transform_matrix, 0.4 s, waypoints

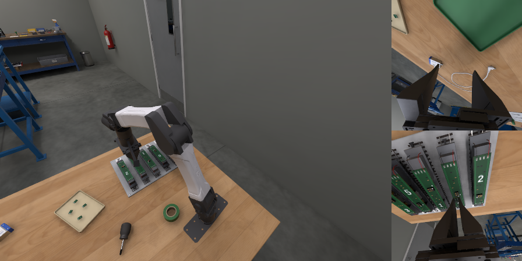R 446 -235 930, 25 -5 -97, 13 99 -2, 9. L 350 315 985, 40 -10 -91, -38 89 -26, 75. Camera -101 -63 1507, 53 -57 -63, -73 -68 0
right matrix: -0.960 0.132 0.246 0.446 0.123 0.991 -0.051 -0.235 -0.250 -0.019 -0.968 0.930; gripper: 0.009
left matrix: -0.837 -0.379 0.396 0.350 -0.448 0.889 -0.097 0.315 -0.315 -0.258 -0.913 0.985; gripper: 0.075

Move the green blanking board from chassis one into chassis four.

right matrix: -0.958 0.134 0.253 0.450 0.129 0.991 -0.034 -0.233 -0.256 0.000 -0.967 0.920; gripper: 0.006
left matrix: -0.837 -0.379 0.396 0.349 -0.448 0.889 -0.097 0.315 -0.315 -0.258 -0.913 0.985
